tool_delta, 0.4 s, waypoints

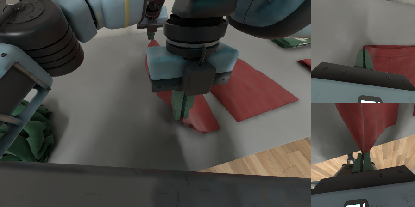R 49 209 115, 4 97 -25, 99 0 16, 5. L -21 286 541, -5 91 42, 99 0 13, 3. Base. Head 3 57. Camera 388, 0 84 54, 100 0 0

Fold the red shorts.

R500500500500500500495 L500500500500500500498 B501492503 E500500
